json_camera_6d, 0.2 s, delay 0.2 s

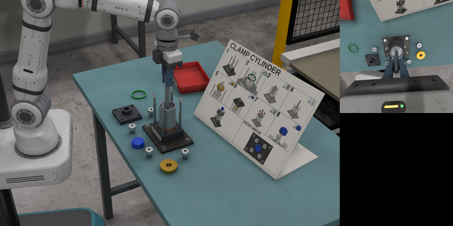R -8 -103 1527, -1 81 58, 44 53 -73, 16. Camera 1027, 0 -81 -58
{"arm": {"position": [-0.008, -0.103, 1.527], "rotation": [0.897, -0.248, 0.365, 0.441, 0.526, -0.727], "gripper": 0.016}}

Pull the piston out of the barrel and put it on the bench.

{"arm": {"position": [0.010, -0.172, 1.461], "rotation": [0.897, -0.251, 0.364, 0.441, 0.525, -0.728], "gripper": 0.000}}
